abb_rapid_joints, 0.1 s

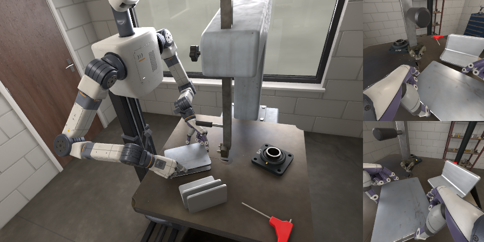R joints -30 35 12 124 61 -53 13, 367 -258 38, -2 55 -84, 100 2 -2, 64, tips 6 -7 123, 11 99 124, 6 44 70, -10 41 62, -22 40 56. L joints 14 12 -61 113 -6 -68 82, 401 -115 35, 1 -54 -84, -100 -6 2, 61, tips 1 2 123, 10 -103 123, 6 -44 64, -10 -41 57, -21 -41 52. Torso joints 935. Base. Camera 762 -741 731, -45 67 -59, 87 47 -13
T_ROB_R: MoveAbsJ [-29.8,35.0,12.0,123.9,61.1,-53.4,13.5], vmax, fine, tool0;
T_ROB_R: g_MoveTo 64.0;
T_ROB_R: Set_thumb [5.7,-7.5,122.5];
T_ROB_R: Set_index [10.7,99.4,123.8];
T_ROB_R: Set_middle [6.1,43.8,69.6];
T_ROB_R: Set_ring [-9.9,41.0,61.6];
T_ROB_R: Set_little [-21.7,40.1,55.7];
T_ROB_L: MoveAbsJ [14.1,12.0,-61.0,112.6,-6.2,-68.2,81.9], vmax, fine, tool0;
T_ROB_L: g_MoveTo 60.6;
T_ROB_L: Set_thumb [1.2,2.2,122.5];
T_ROB_L: Set_index [10.5,-103.1,122.7];
T_ROB_L: Set_middle [6.2,-43.8,63.6];
T_ROB_L: Set_ring [-9.7,-40.7,57.4];
T_ROB_L: Set_little [-21.5,-40.7,52.1];
Set_torso [935.0];
Set_base [0.0,0.0,0.0];

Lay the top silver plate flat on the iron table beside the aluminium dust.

T_ROB_R: MoveAbsJ [-29.2,35.1,11.0,124.1,62.0,-53.6,13.2], vmax, fine, tool0;
T_ROB_R: g_MoveTo 49.2;
T_ROB_R: Set_thumb [15.0,7.2,125.6];
T_ROB_R: Set_index [14.8,85.9,126.5];
T_ROB_R: Set_middle [6.1,43.8,69.5];
T_ROB_R: Set_ring [-10.0,41.2,61.6];
T_ROB_R: Set_little [-21.4,40.1,55.6];
T_ROB_L: MoveAbsJ [14.2,11.3,-61.5,112.6,-6.0,-67.4,81.9], vmax, fine, tool0;
T_ROB_L: g_MoveTo 45.7;
T_ROB_L: Set_thumb [15.0,-23.5,124.8];
T_ROB_L: Set_index [15.5,-70.9,125.8];
T_ROB_L: Set_middle [6.2,-44.8,62.6];
T_ROB_L: Set_ring [-9.7,-41.7,56.4];
T_ROB_L: Set_little [-21.5,-41.7,51.2];
